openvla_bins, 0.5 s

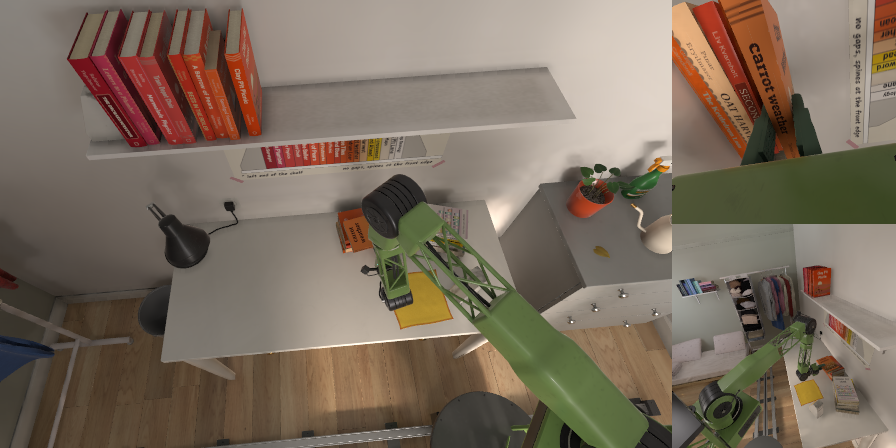R 139 48 1385, -29 -82 50, -3 -52 -85, 21. Base. Camera 2093, -2 -50 -87

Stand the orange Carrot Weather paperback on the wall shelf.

128 128 128 128 128 128 22 128 128 128
